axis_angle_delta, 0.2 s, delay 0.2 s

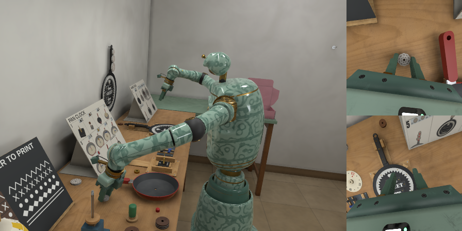R 504 -346 216, 34 -3 -94, -10 -99 0, 44. L 557 615 19, 31 -13 -94, -36 -93 0, 32. Base. Camera 226 1499 631, 9 -96 -28, -99 -12 8

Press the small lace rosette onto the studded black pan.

right position: 0.0 0.0 0.0; rotation: 0.37 0.19 -0.91 0.1
left position: 0.0 -0.1 7.5; gripper: 2.7
base: 0.0 0.0 0.0
